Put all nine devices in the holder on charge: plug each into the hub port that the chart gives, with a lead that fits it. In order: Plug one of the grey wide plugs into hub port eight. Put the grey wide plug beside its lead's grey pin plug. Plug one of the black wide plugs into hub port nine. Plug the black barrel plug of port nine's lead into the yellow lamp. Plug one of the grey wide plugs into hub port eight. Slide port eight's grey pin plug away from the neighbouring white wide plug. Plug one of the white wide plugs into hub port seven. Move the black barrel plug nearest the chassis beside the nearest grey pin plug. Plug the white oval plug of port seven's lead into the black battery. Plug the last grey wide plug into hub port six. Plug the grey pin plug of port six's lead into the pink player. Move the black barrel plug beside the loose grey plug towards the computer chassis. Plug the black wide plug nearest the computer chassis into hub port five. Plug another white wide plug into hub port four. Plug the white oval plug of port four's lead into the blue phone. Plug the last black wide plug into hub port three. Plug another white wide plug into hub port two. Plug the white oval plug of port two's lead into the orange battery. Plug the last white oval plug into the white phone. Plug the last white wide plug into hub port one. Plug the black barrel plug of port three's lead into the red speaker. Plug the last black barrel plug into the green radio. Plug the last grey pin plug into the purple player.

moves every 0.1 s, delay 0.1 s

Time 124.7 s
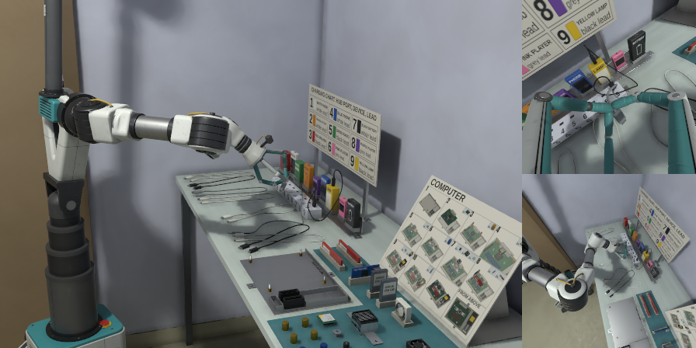C518 R532672742578562507454564439002t500500667i510506667m492505667e467605649

R545514522508503482500i497498498m502499499
R541518520506502486500i496498498
R533518515504501491500t500503499i496497498m503498499
R523516511t500503498i495497497m504498498
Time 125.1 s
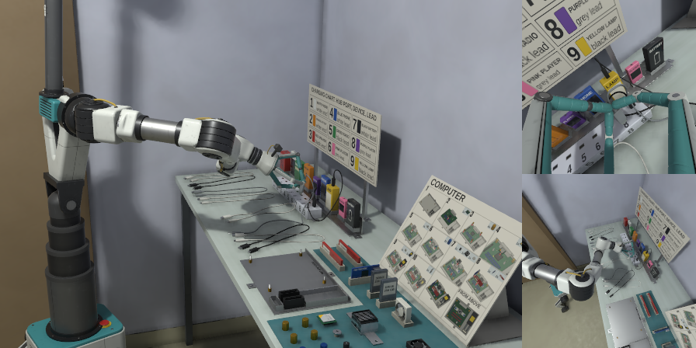C518 R548675749589545507465578447002t500500667i510506667m492505667e471612660

R513510505i496497498
Rt500502499i497498498m502499499
hold
hold
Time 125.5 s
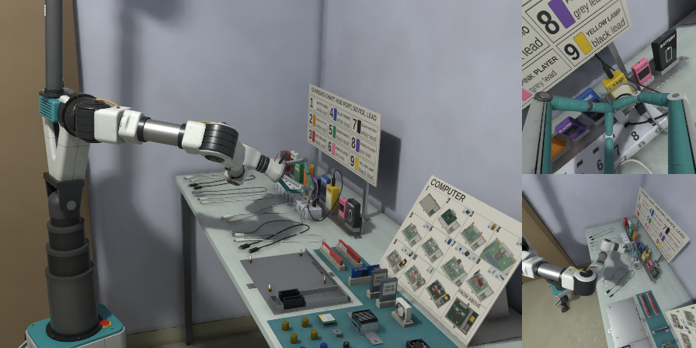C518 R554680752591541508468580449001t500500667i510506667m492505667e472615664

hold
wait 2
R497498501e501498503
R495498502499502499500
R493498503498504499500
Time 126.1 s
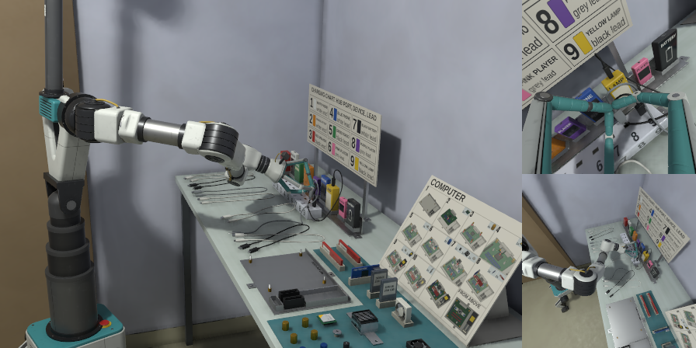C518 R554680752591541508468580449002t500500667i510506667m492505667e472615664

R491499503497506500500
R491498504497507500500
R490498504497506500500
R491499503498505499500
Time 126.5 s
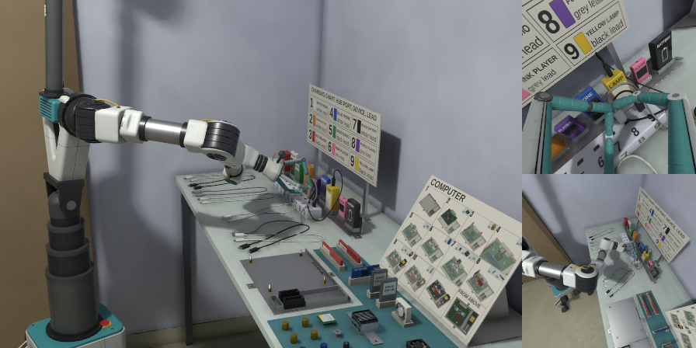C518 R552680752591541502466579449002t500500667i510506667m492505667e473614668

R493501503
R496502502
R499503502500501500500
R501504501
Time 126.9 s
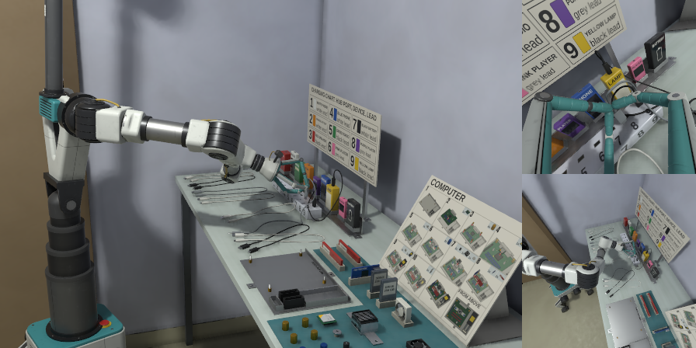C518 R550680753592540497464578449002t500500667i510506667m492505667e473615672

R502504501
R502504501
R502503500
R502502499
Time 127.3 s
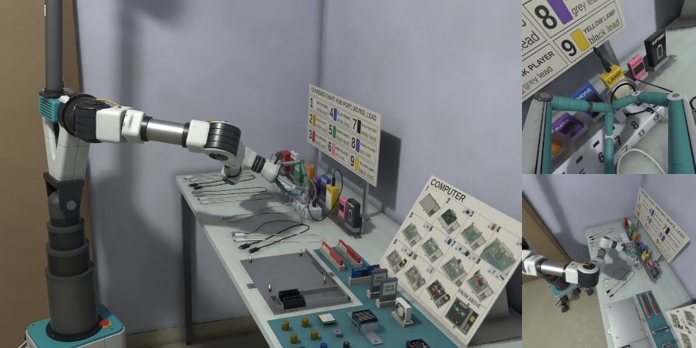C518 R551682753591540497464578449002t500500667i510506667m492505667e473616673

R503500497
R504499496
R504498496
R504498496
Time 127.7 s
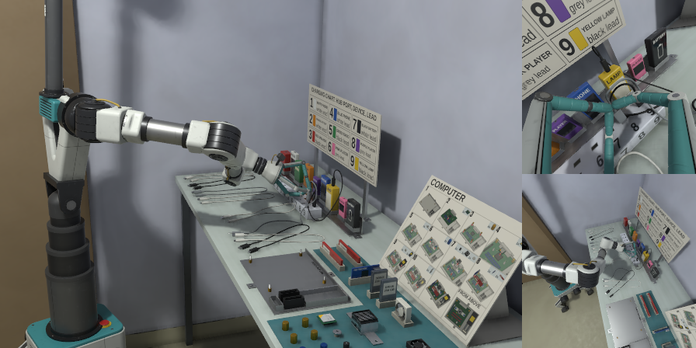C518 R553683753591540497464578449002t500500667i510506667m492505667e473616673

R504498497
R504498496
R504498496
R504498496
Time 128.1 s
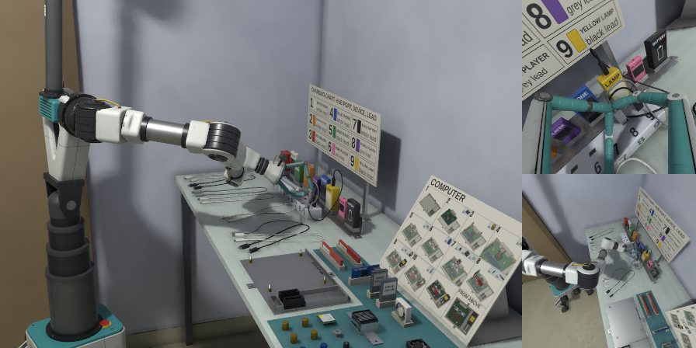C518 R554683751591540497464578449002t500500667i510506667m492505667e473616672

hold
R499499500
R496499502
R494499503
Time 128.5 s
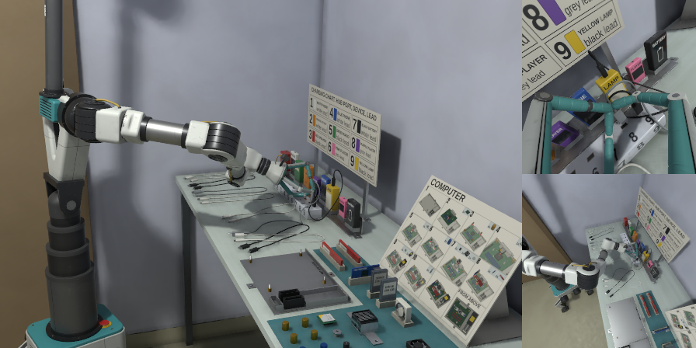C518 R556683750591540497464578449002t500500667i510506667m492505667e473616671

R495499503
R496499502
R497500501
R498501501
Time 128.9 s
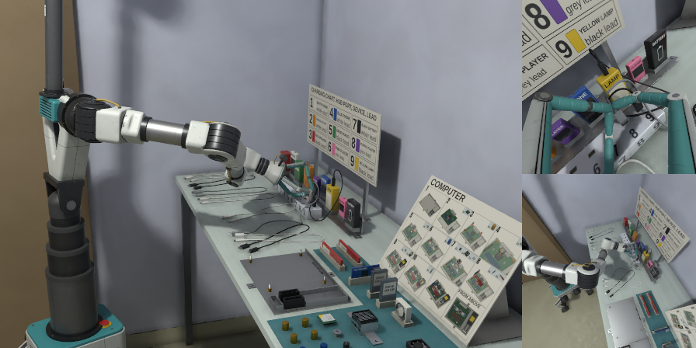C518 R555683751591540497464578449002t500500667i510506667m492505667e473617672

R498502500
R499503500
R499504500
Ri496498498
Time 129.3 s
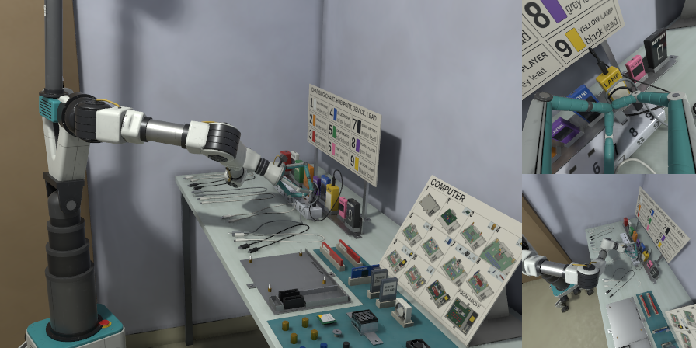C518 R554684751592540497464578449002t500499667i510506667m492505667e473617672

Rt500504498i495498498m503498498
Rm504498498
Rt500505497i494498497m505498498
hold
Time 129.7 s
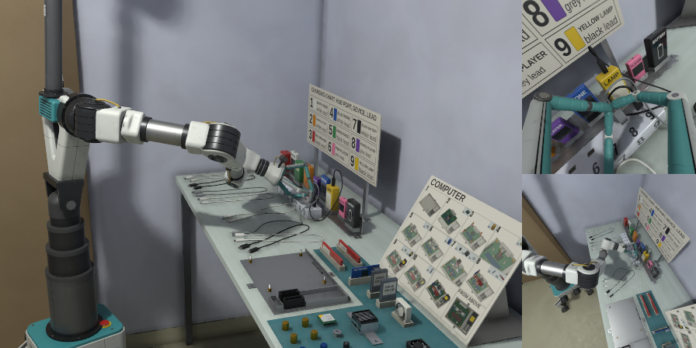C518 R554684752591540497464578449002t500499667i510505667m492504667e473617672

hold
R497502499500500503500
R496502499501501506500
R496503499502502509500
R495504499502502510500
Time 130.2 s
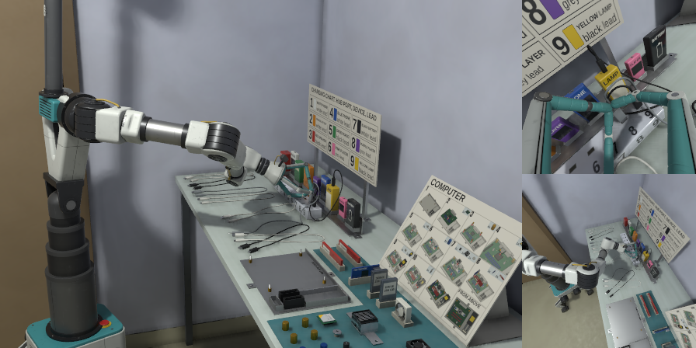C518 R554685751590544497461577450001t500499667i511504667m492504667e473617672

R495505498502502510500
R495505498502502510500i493498497
R496505498502502510500e500493497
R497506498502502510500
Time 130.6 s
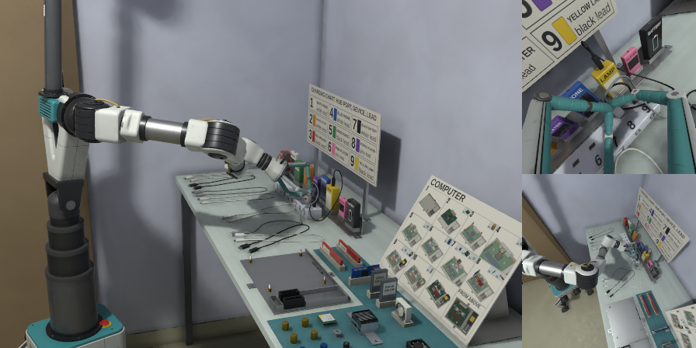C518 R552686751584553496451573453002t500499667i512503667m492504667e473615671

R497507498502501507500
R497509498
R498511497
R498513497
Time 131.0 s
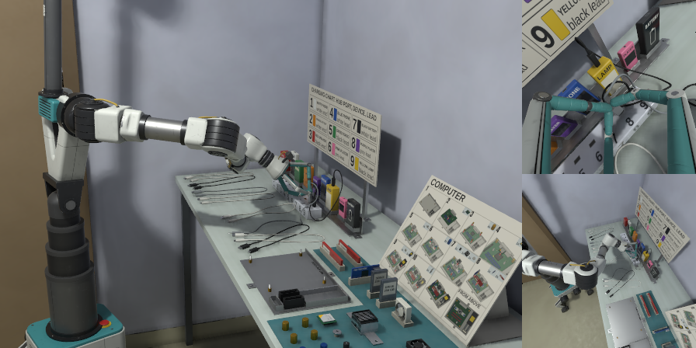C518 R552687751580559496446571455002t500499667i513501667m492503666e473613670

R498514497
R498515497
R499514497
R499514497
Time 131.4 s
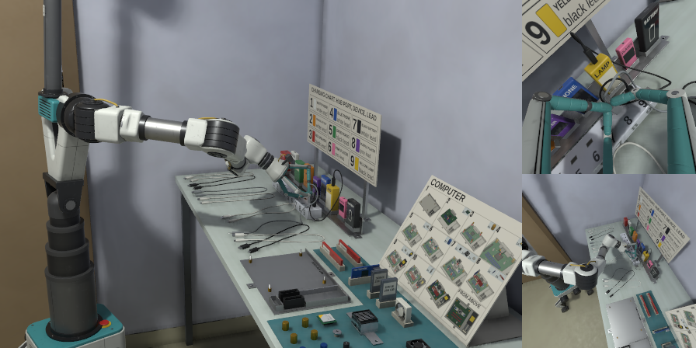C518 R551689751580559497446571455003t500499667i513501667m492502666e473614670

hold
R499513497m505501499
hold
hold
R499506499t500504498i492500497m504502500
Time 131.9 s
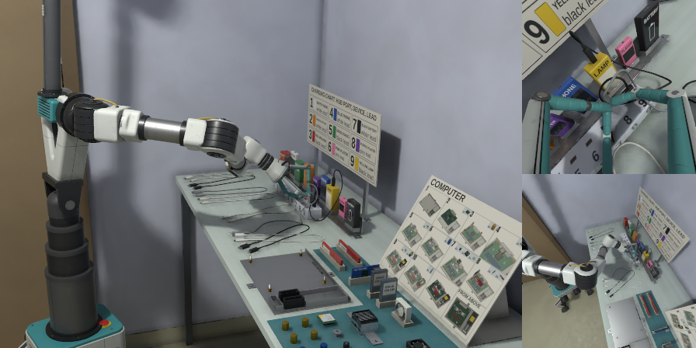C518 R551689751580559497446571455004t500498667i514501668m492501665e473614670

R498501500500500500500t500496500i496503498m499505501
R498499500t500488500i501505499m494507502
Rt500485501i502506500m493508502
Ri502507501m492509503
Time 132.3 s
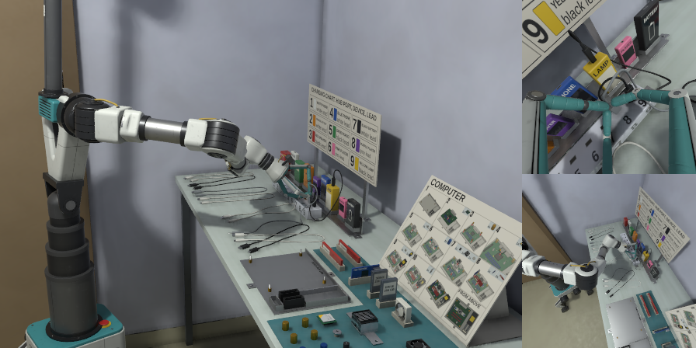C518 R552689751580560497445571456010t500490667i514504666m490502665e473614670

Ri502506501m492509503
R496499501i501506501m493509503
R495499501m493508503
R494499501m494508503
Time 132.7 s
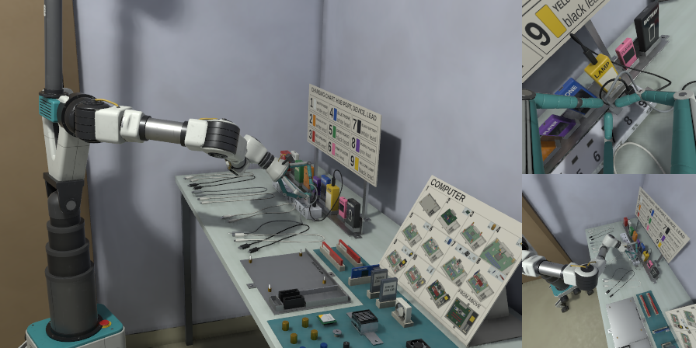C518 R551688751580560497445571456022t500482667i516510667m486507666e473614670

R493498500i500499500m494508503
R491496500i500497500m495507504
R490495500m495506503
R488493500
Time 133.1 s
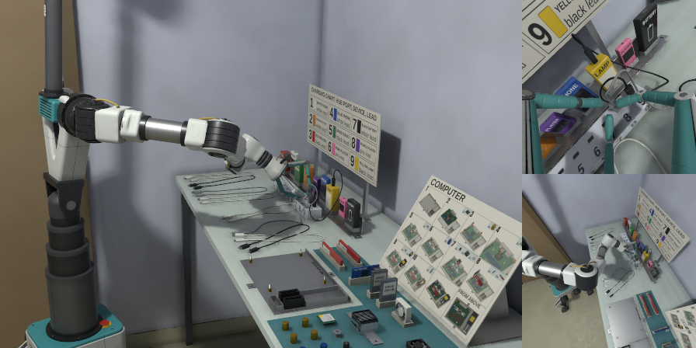C518 R550687751580560497445571456025t500482667i516510668m483511668e473613669

R486491501m498503501
R485488501m501500500
R484485501m504496498
R485480499m504495498
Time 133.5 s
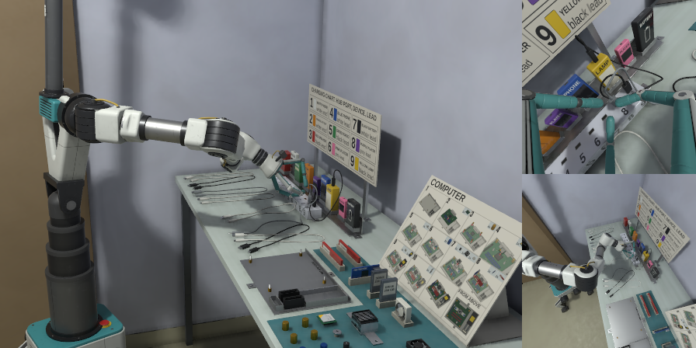C518 R546685751580560497446571455027t500482667i516509668m481514670e473613668

R484475496500500500500
R478470489500500503500e496485481
R470469481500500508500e493482472
R462474473500500514500e490481465
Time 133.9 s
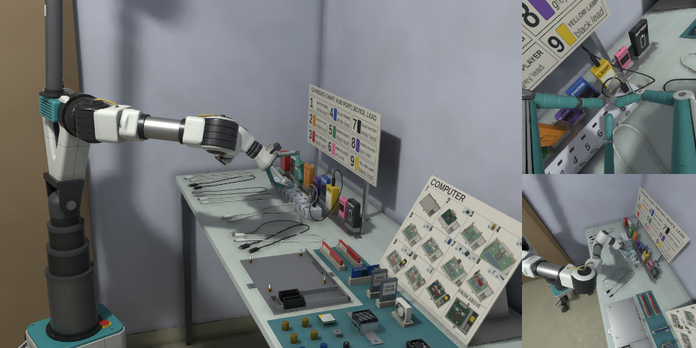C518 R540677749579561497445570455024t500482667i516509668m484509668e472610665

R458483469500500519500
R457492469500500522500
R459498470501500524500
R461503471501500524500
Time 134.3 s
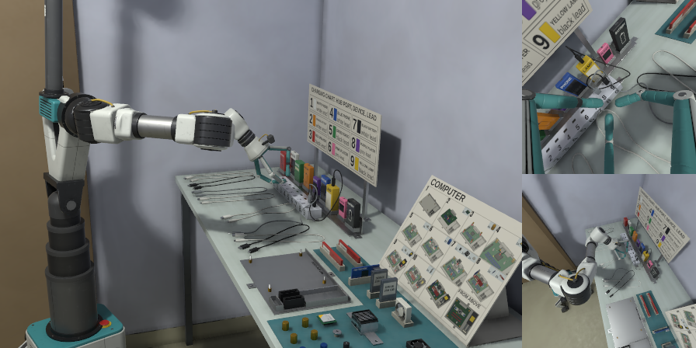C518 R526673740566576498432558456024t500482667i516509668m484509668e469604653

R463506473501500525500
R464508474500500525500
R465510474500500525500
R465512474500500524500
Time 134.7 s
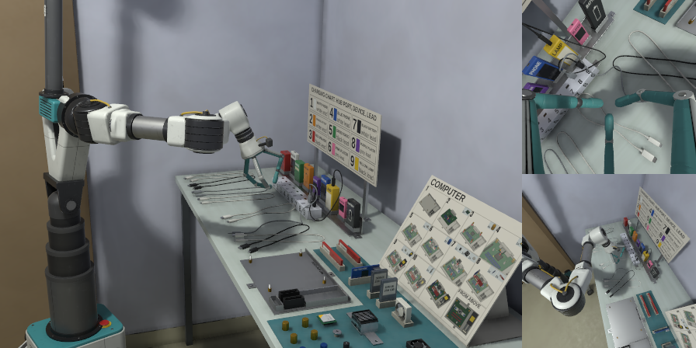C518 R513677731543590499419538456024t500482667i516509668m484509668e464603643

R464515473500500524500e487499477
R463519471500500524500
R462523470500500524500
R464527470501500520500
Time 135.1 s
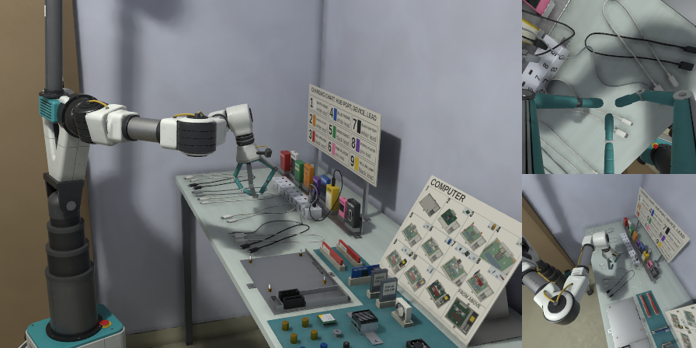C518 R500683722517598499411515456024t500482667i516509668m484509668e460603636

R468529471501500515500
R476527476500500509500
R485522483
R493515490
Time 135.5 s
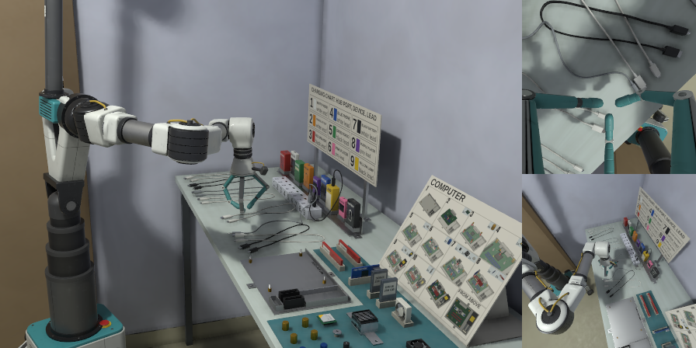C518 R489692713501600500410501456024t500482667i516509668m484509668e455606629

hold
hold
hold
hold
hold
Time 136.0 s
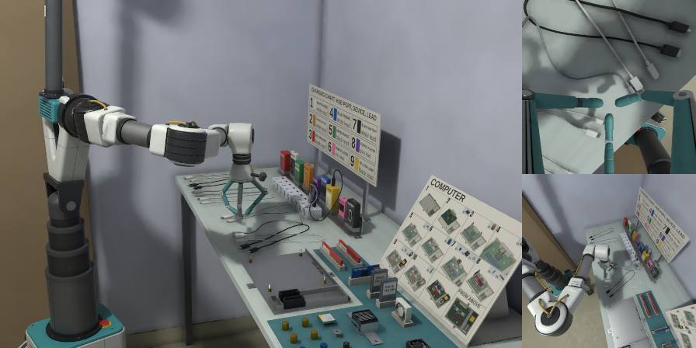C518 R488696711500600500410500456024t500482667i516509668m484509668e454607627

hold
R494498495500493500500
R489499489500487500500
R485499485500480500500
R485500485500478500500
R486500486500476500500
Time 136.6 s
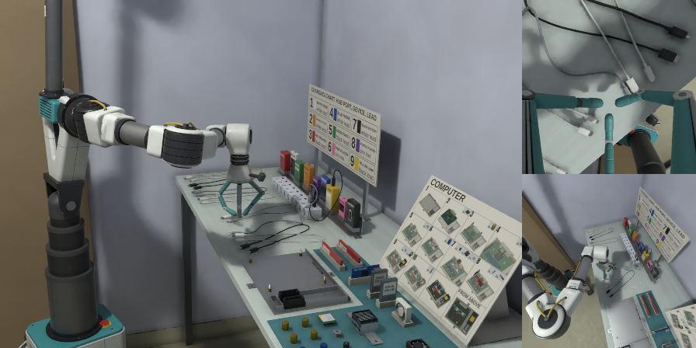C518 R486696708500600500416500446024t500482667i516509668m484509668e451607624

R486501486500476500500
R486501486500476500500
R486502485500477500500
R486502486500478500500
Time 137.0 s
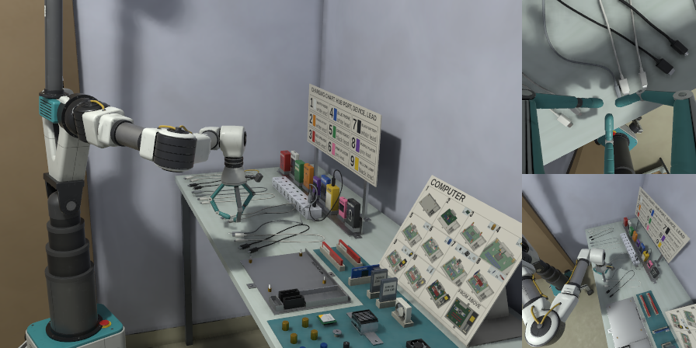C518 R482696704500600500433500426024t500482667i516509668m484509668e447608620

R486503486500481500500
R490502490500487500500
R494500495500493500500
hold
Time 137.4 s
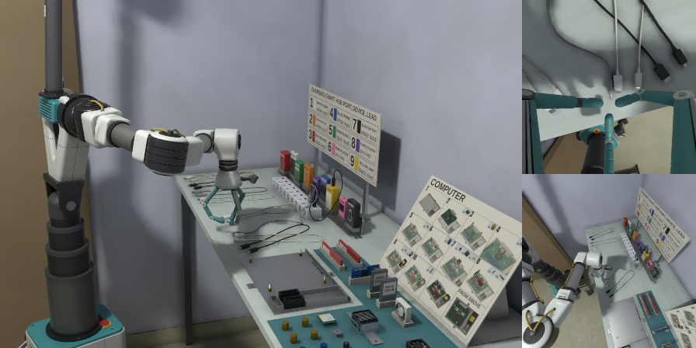C518 R478697699500600500451500413024t500482667i516509668m484509668e442609615

hold
hold
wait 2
R498505500500505500500i499500500
R498512500500510500500t500503499i496498498m504498498
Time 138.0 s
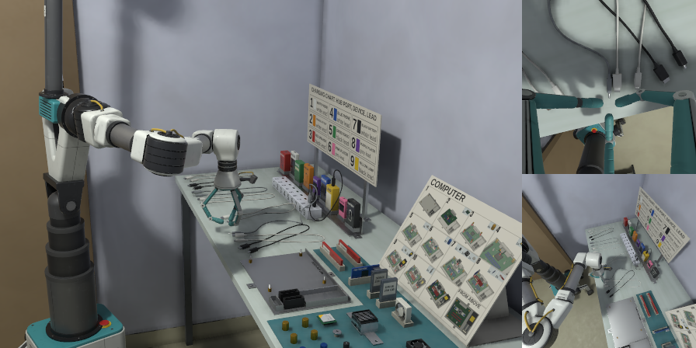C518 R477697699500600500453500412024t500482667i516509668m484509668e442609615

R498518499500512500500t500502500i498499500m502499500
R498520499500510500500i499499499m502499499
R498517500500507500500t500503499i496498499m504498499
R499514500t500501500i499500500m501499500
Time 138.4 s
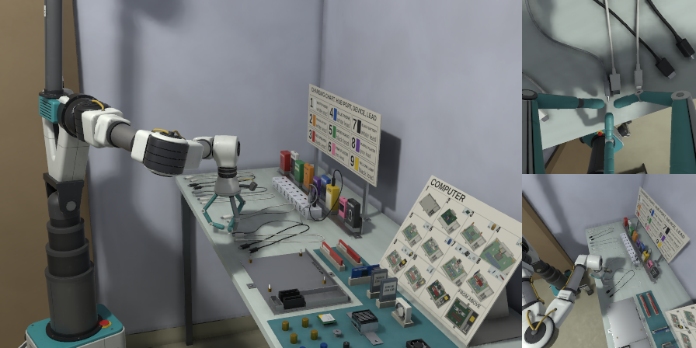C518 R477703699500600500443500418019t500484667i513508667m487508667e443610616

R499510501t500503499i497498499m503498499
R499506500t500499501i501500501m499500501
R498503500i501500501
Rt500499501
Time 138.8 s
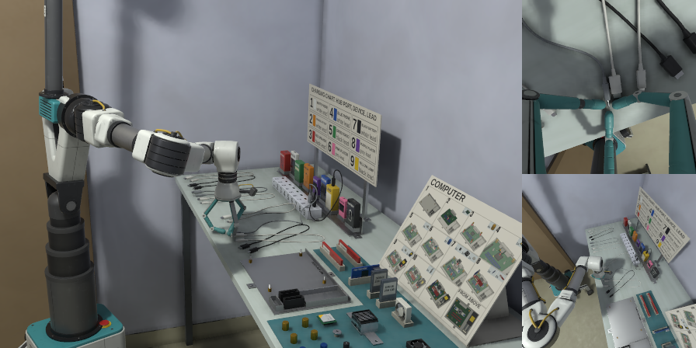C518 R477707699500600500441500419014t500486667i511506666m489506667e443610616

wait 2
Rt500502500i498499500m502499500
Rt500505500i496498500m504498500
hold
Rt500505500i496498500m504498500
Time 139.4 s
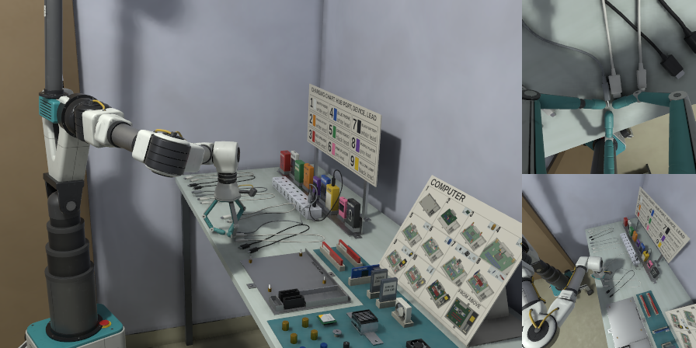C518 R477707699500600500441500419011t500488667i510506667m490506667e443610616

Rt500505500i496498500m504498500
Rt500505500i496498500m504498500
Rt500499500i501500500m504498500
Rt500500499i499499499m501499499
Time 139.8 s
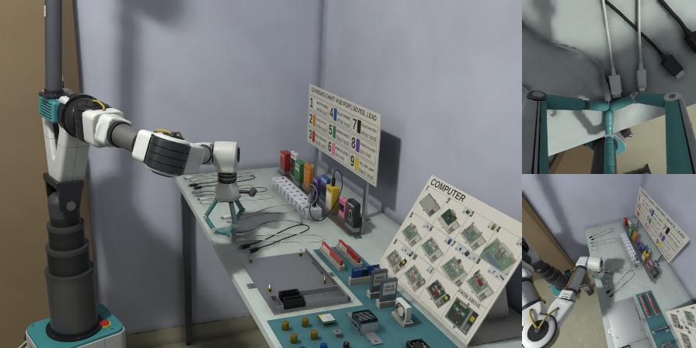C518 R477707699500600500441500419001t500494667i506504668m494504667e443610616

Rt500503498i496497497m503498497
Rt500506497i493496496m504497496
R499499500
R499500500
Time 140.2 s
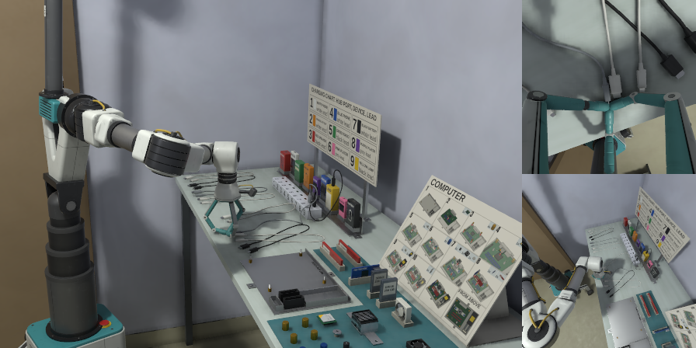C518 R477707699500600500441500419000t500494666i506504667m496503666e443610616

Rm504497498
Rt500503499i496497497m503498498
Ri495497497m504497498
hold
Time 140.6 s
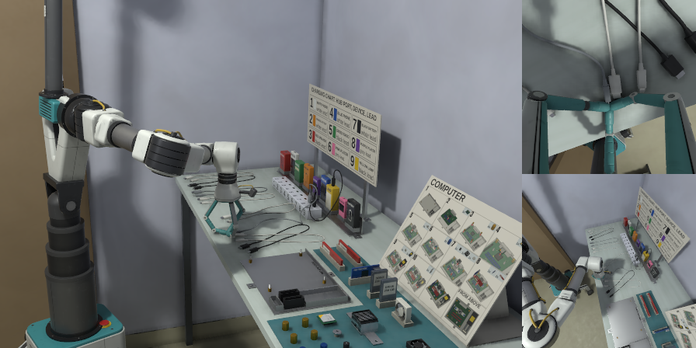C518 R477707698500600500441500419000t500495666i506504667m496503666e443610616

hold
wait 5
R498498505500497500500
R496497509500494500500
R495496515500489500500
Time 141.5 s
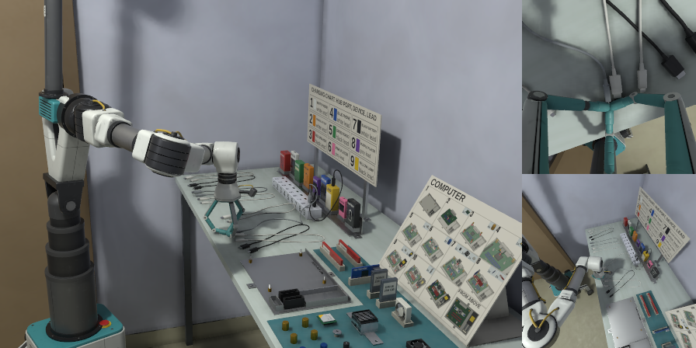C518 R477707699500600500442500418000t500495666i506504667m496503666e444610617

R494496519500485500500
R493497522500482500500
R493498522500481500500
R494500519500484499500
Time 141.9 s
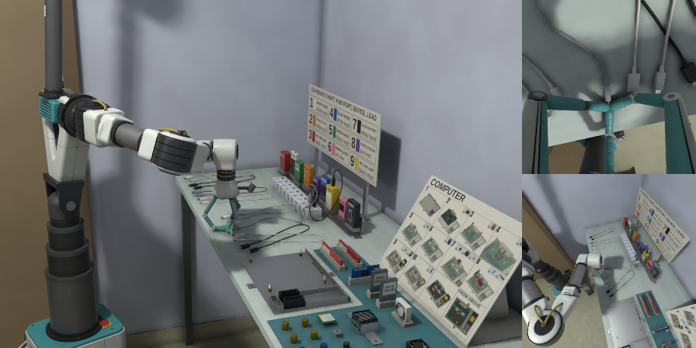C518 R476707705500600500457500410000t500495666i506504667m496503667e447610620

R495501515500488499500
hold
hold
hold
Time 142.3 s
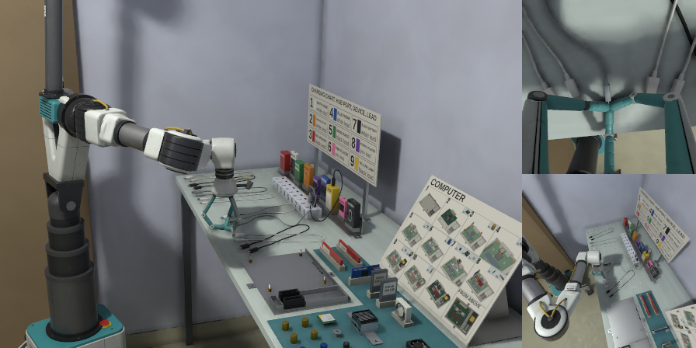C518 R474707710500600500469500405000t500495666i506504667m496503667e451610624

hold
Ri496497497m503498498
Rt500499500i499499498m500499499
Rt500492500i505503499m494503500
Rt500488501i509505500m490505501
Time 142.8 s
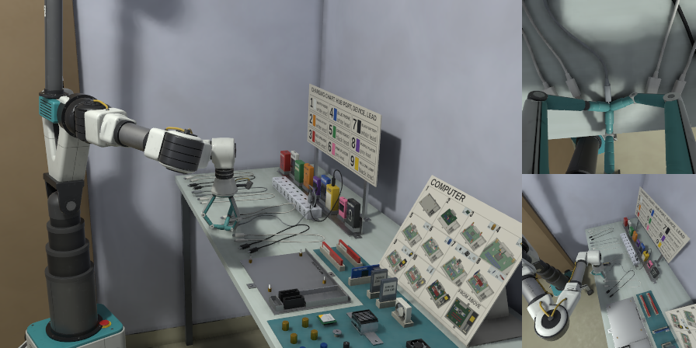C518 R474707710500600500469500405000t500495666i506504667m495503667e451610624

Rt500489501i509505501m490505501
hold
hold
Rt500499501
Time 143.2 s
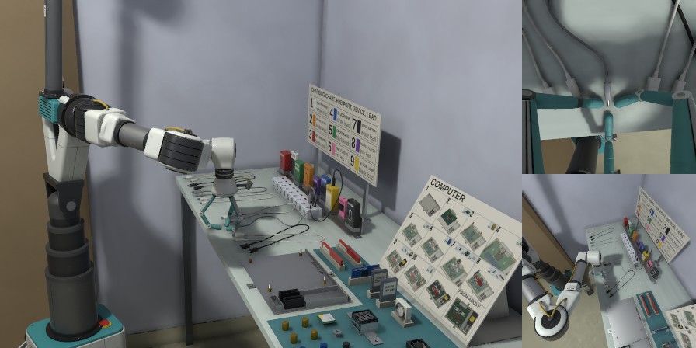C518 R474707710500600500469500405022t500483667i515509667m485508667e451610624

Rt500499501
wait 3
R499498501
R499493500
R500486500
R502479498500502500500
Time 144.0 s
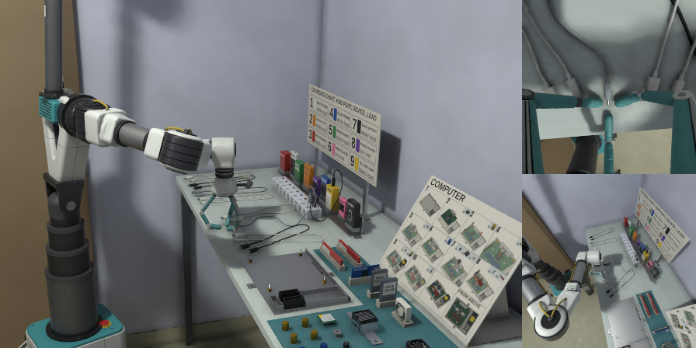C518 R474706710500600500469500405024t500481668i515509667m484508667e451610624

R505475496500506500500t500501500
R506478495500512500500
R506483495500517500500
R506489496500521500500
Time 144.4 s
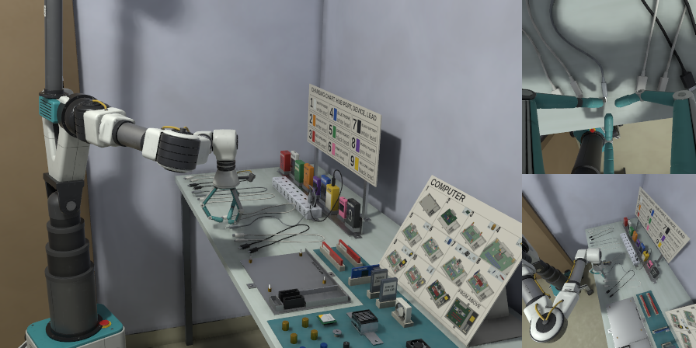C518 R476699708500600500461500408023t500482668i515509667m484508667e449609622

R506491496500522500500
R506493496500523500500
R505494496500523500500
R505495496499523500500
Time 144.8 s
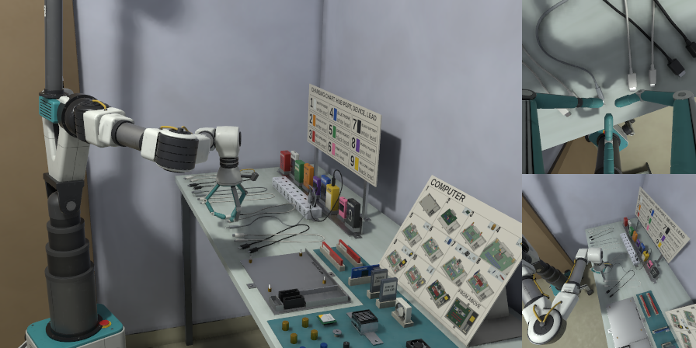C518 R479697707500600501440501420023t500482668i515509667m484508667e448609621

R505496496499522500500
R506496496500522500500
R507496495500522500500
R508497494500522500500
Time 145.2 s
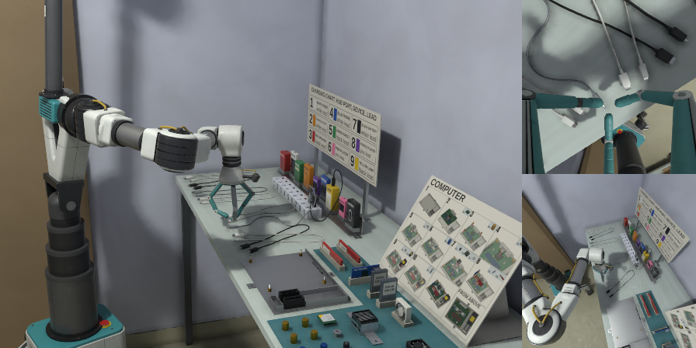C518 R481696706500600500422500438023t500482668i515509667m484508667e448609621

R508497494500521500500
R505498496500515500500
hold
hold
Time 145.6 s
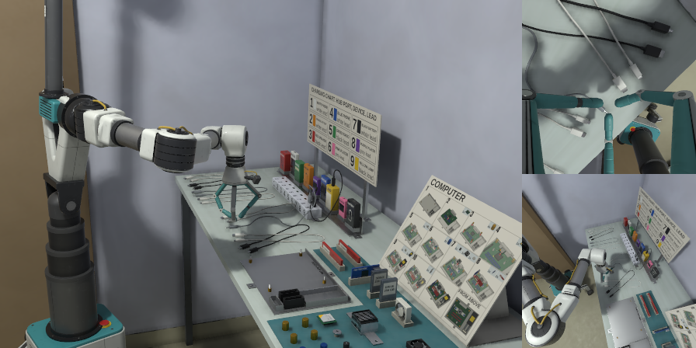C518 R483695704500600500410500456023t500482668i515509667m484508667e447609620

R499499500
hold
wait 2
R504501496
R509503492
